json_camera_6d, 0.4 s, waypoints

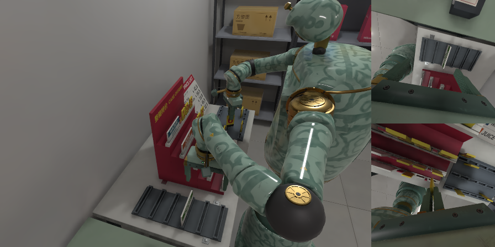R 218 -34 1108, 4 81 58, -22 -56 80, 5. L 66 186 734, 3 82 58, -94 -17 29, 110. Base. Camera 824, -3 -81 -58
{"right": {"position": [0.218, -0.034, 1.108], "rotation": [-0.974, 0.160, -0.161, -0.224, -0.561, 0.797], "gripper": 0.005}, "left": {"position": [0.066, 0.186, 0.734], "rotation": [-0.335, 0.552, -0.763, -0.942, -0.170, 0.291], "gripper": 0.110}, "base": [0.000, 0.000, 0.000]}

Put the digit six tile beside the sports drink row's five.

{"right": {"position": [0.227, 0.033, 1.101], "rotation": [-0.591, 0.486, -0.644, -0.806, -0.318, 0.500], "gripper": 0.000}, "left": {"position": [0.066, 0.186, 0.734], "rotation": [-0.335, 0.553, -0.763, -0.942, -0.168, 0.292], "gripper": 0.110}, "base": [0.000, 0.000, 0.000]}
